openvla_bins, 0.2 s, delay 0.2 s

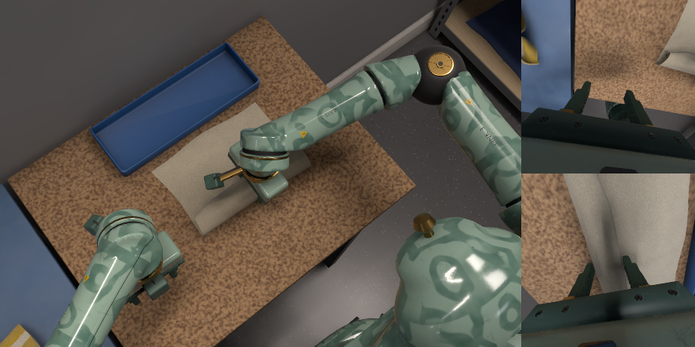R -14 20 1173, -10 28 96, -60 -79 17, 52. L -172 176 997, -1 40 91, 79 -56 25, 61. Base. Camera 1138, 6 -35 -94

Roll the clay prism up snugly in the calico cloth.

128 129 128 143 117 133 69 128 128 128 128 128 128 140 128 128 128
